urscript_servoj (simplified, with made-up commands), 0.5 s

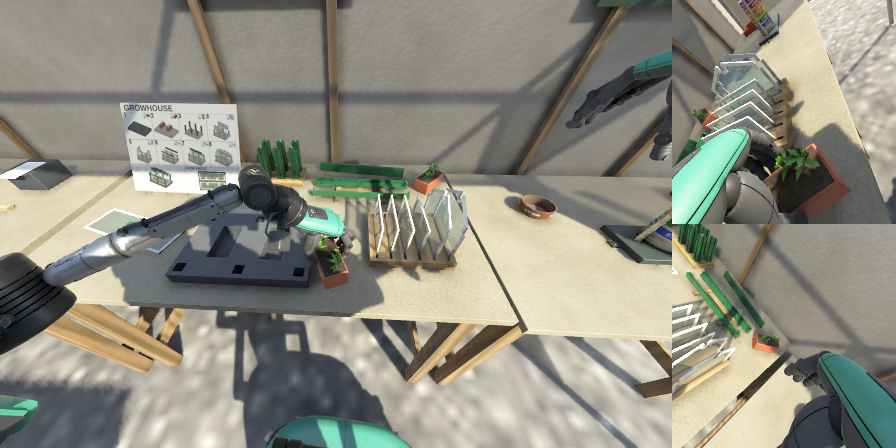R joints 119 73 -86 90 98 -78 -2, 536 -376 344, 0 0 -100, 94 35 0, 96, tips 15 -12 123, 21 106 124, 4 106 125, -13 107 122, -28 104 102. L joints 61 50 -59 116 76 -64 -10, 446 67 97, 0 0 -100, -39 92 0, 49, tips 16 -15 124, 21 -79 125, 4 -78 125, -13 -78 121, -27 -75 109. Torso joints 238. Base. Head 7 37. Camera 144 10 493, 71 9 -70, 12 -99 -2
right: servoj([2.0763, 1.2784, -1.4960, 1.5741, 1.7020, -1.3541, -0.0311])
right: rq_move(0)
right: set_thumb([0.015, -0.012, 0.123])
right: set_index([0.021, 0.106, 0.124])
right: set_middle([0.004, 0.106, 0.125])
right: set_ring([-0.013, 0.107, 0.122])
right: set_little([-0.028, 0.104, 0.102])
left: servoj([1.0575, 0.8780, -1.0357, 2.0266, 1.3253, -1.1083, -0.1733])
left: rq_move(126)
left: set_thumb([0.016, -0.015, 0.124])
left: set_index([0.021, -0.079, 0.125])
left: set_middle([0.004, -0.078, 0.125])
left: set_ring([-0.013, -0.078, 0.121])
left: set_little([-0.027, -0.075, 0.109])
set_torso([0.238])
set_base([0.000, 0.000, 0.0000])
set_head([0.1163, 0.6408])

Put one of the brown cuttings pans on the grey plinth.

right: servoj([2.0780, 1.2785, -1.4948, 1.5737, 1.7022, -1.3561, -0.0312])
left: servoj([1.0913, 1.0346, -0.9237, 1.8398, 1.6955, -1.2205, -0.6662])
left: rq_move(165)
left: set_thumb([0.017, -0.037, 0.120])
left: set_index([0.021, -0.065, 0.123])
left: set_middle([0.004, -0.072, 0.124])
left: set_ring([-0.013, -0.074, 0.121])
left: set_little([-0.027, -0.074, 0.109])
